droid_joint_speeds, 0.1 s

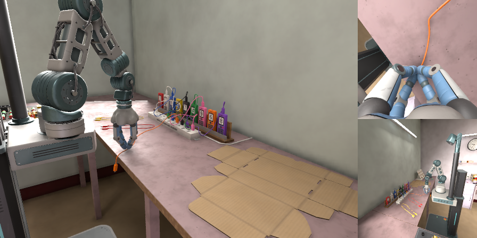R joints 93 -118 15 140 0 25 98, 285 -58 26, 0 0 -100, 29 -96 0, 2, tips 0 -10 158, 11 0 159, 0 11 159, -11 0 158. Torso joints 578. Base. Camera -42 -921 416, 54 79 -30, 83 -56 1

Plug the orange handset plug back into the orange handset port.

[-0.06, 0.08, 0.13, -0.07, 0.00, -0.05, -0.06, 1.00, 0.000, 0.039, -0.022, -0.058, 0.000, -0.036, 0.000, -0.046, -0.034, 0.050, 0.000, -0.037, 0.001, 0.000, 0.000, 0.00]
